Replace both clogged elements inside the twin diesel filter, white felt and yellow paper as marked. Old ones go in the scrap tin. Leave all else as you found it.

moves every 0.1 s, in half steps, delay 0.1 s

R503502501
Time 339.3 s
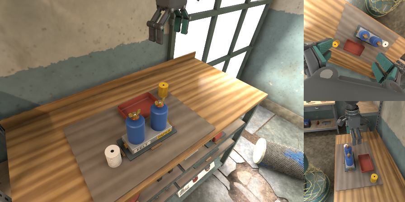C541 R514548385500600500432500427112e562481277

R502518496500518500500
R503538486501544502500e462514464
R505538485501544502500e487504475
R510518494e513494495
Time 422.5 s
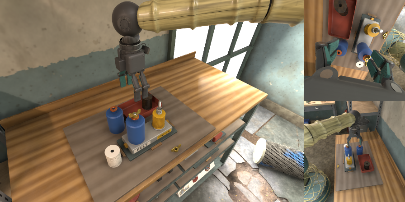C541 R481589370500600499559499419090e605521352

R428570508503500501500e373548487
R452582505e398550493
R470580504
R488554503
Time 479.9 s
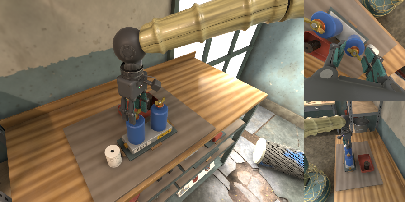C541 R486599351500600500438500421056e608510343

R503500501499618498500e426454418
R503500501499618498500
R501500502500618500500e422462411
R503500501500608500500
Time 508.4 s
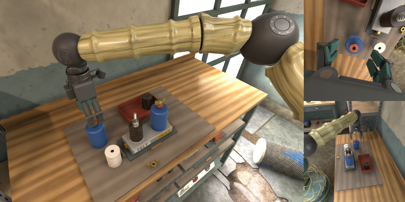C541 R448601353500600500559500419087e575537351

R577472501500500500460e528476497
R606484498500500500474e553476508
R622490497e570476512
R615496497e559482509
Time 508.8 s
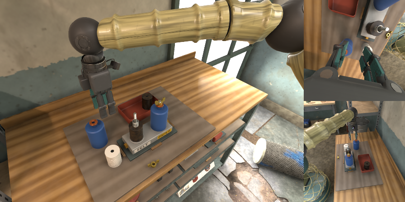C541 R464594352499600501559501419044e591530354

R592500499
R562504498
R539504500
R522504501
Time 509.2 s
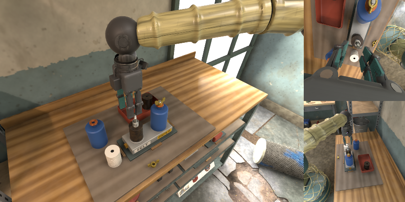C541 R484593351499600501559501419044e610526357

R508506502
R501506502
hold
R503502501
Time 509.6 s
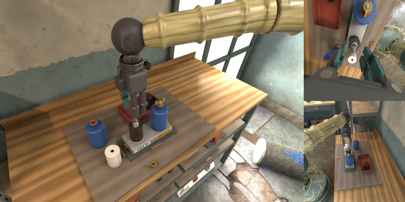C541 R486593351499600500559501419044e612526357

hold
hold
R503532501
R502560499e447524506
R503576501
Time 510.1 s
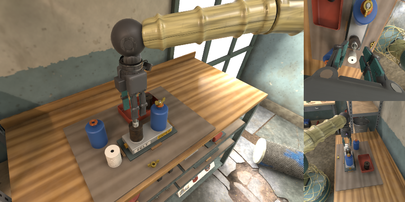C541 R486596351499600500559501419044e612526358

R503572501
R504548500
R503522501
hold
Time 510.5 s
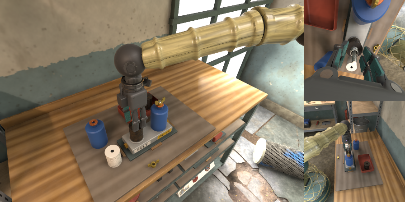C541 R486609351500600500559500419044e610531361

R503502501
R503500501500500500472
R503502501
hold
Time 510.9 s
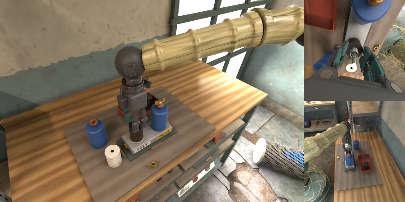C541 R486610351500600500559501419039e610531361

hold
hold
hold
R503484501e457500491
R503462501
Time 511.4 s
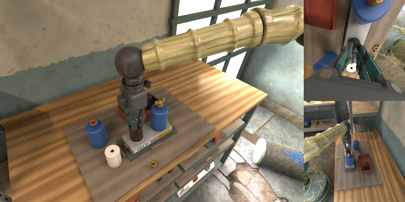C541 R486610351500600500559500419020e610531361

R504440502
R503430501
R501430502e458478476
R500442500
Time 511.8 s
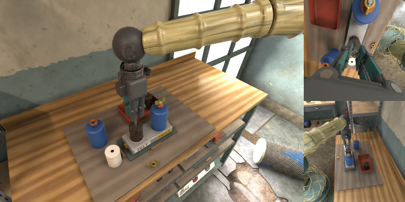C541 R486596351500600501559501419020e612527358

R491464493
R480486477
R461516458
R446540444e390508475
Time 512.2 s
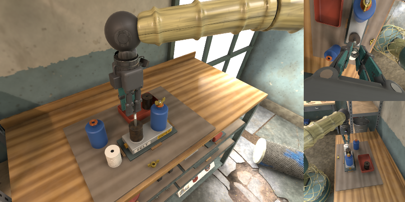C541 R483590348500600500559501419020e610524356

R438566435e379520476
R440584438498498501500e377528477
R455588452e394532482
R473580470e413532487
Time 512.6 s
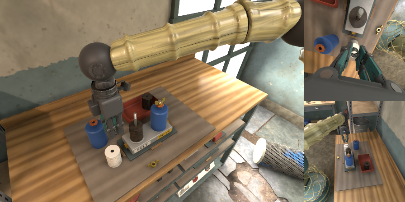C541 R469605334501600500559500420020e594527353

R489552486e433524489
R501526497e449516488
R503512501
R504508502
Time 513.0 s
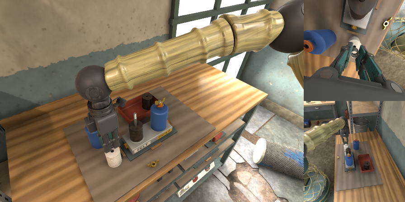C541 R467614331500600500559500420020e588531354

hold
hold
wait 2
R501508502
R501516502
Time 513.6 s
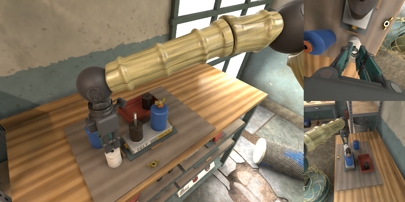C541 R467615331500600500559500420020e588531354

R504520502
R503522501
R503520501
R503520501
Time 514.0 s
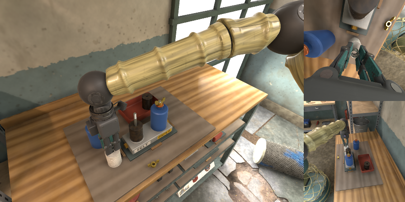C541 R467619332500600500559500420020e588533354

R503514501
R503510501500500500521
hold
hold
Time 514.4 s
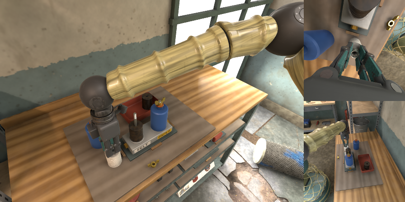C541 R467621332500600500559500420021e587533355

hold
hold
hold
R501490502e459506485
R501478502e460502484
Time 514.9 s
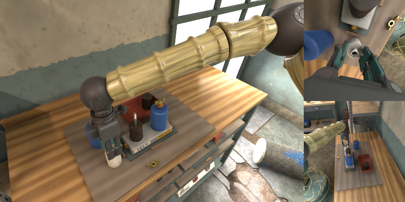C541 R467622331500600500560500420041e587533355

R504468502e463496480
R507462503e466492478
R520458518e482490485
R541460541500500500531e502492496
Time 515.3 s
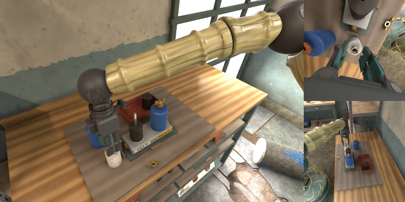C541 R467615332500600500559500420041e589531354

R566468568e528496509
R581478582e541502515
R573492573e529506513
R551506551e506508506
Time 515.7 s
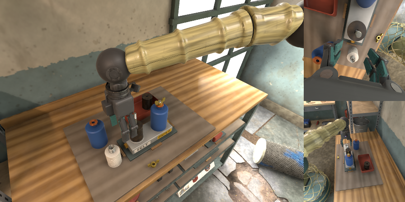C541 R479607344500600500559500420072e603530358

R525522527e477510500
R510534508e457512498
R503542501e447512497
R502540499e447512497
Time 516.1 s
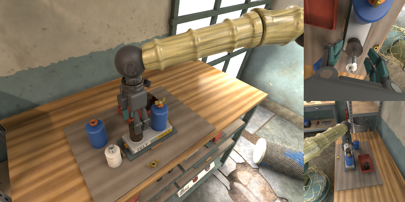C541 R486611351500600500560500420072e610532361

R503528501e450508495
R503514501500500500474e453504491
R503508501e454502490
Re454502490
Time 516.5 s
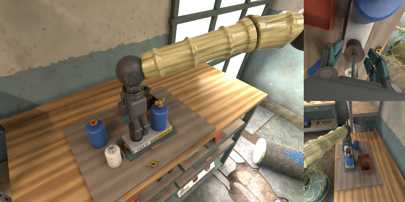C541 R486617351500600500560500420071e609534362

hold
hold
hold
R503490501500500500495
R503472501
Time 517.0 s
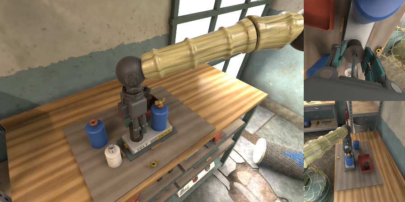C541 R486617351500600500560500420050e609534362

R503438501e464478479
R501408502e468468473
R501392502e466460467
R503388501e464460463
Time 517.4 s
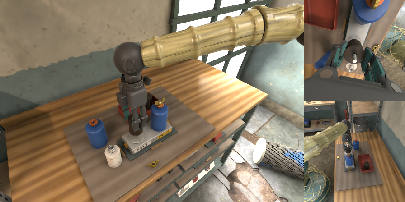C541 R486605351500600500559500420050e611530360

R503390501e461462462
R502400503e455468464
R499430517e450480474
R494466534e444496484
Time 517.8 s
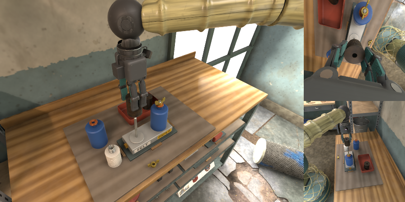C541 R486581351500600500560500420050e613522354

R490508562e439516499
R488538586e433534509
R484554610e426546516
R480562623e420554517
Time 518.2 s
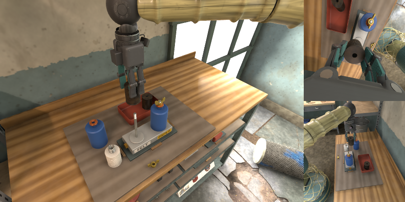C541 R484580363500600499559499420050e610525356

R480574614e420558517
R485586597e425558514
R491582568e436550510
R495570543e445540505
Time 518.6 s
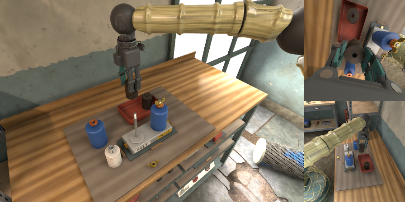C541 R479595387501600499559499420050e602538363

R498542520
R501518506
R503504501
R503502501501500502500
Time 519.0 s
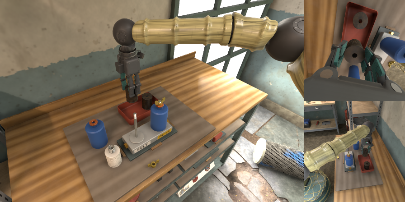C541 R478605393500600500559499420050e600543365

hold
hold
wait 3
R503500498
hold
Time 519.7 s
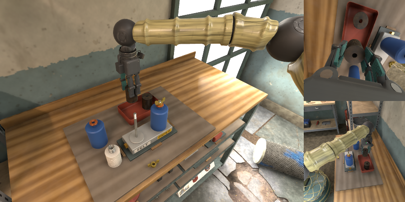C541 R478605393500600500559500420050e600543365

hold
hold
R503514501
R503528501
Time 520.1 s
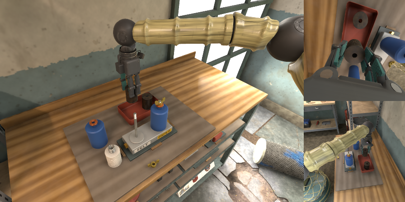C541 R478605393500600500559500420050e601543365

R503552501
R503572501e457530502
R503582501e457538507
R503576501e456536505
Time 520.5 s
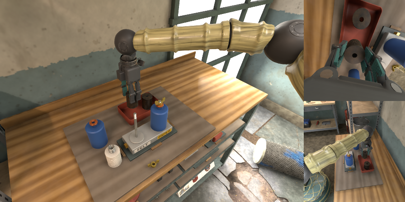C541 R478615393500600500559500420050e600547367

R503552498e457524498
R503530498e456514493
R503512501e458508492
R503508501500500500519
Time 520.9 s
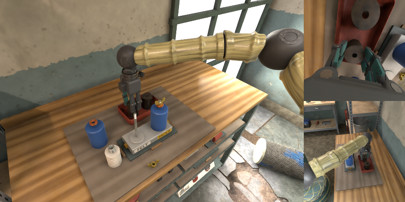C541 R478627393500600500559500420050e600552369

hold
hold
hold
hold
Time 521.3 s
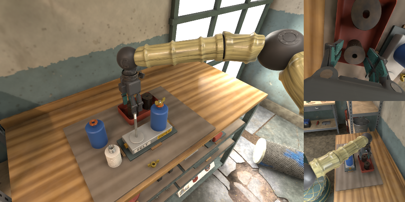C541 R478628393500600500559500420069e600552370

hold
R503488501
R503472501
R503454501
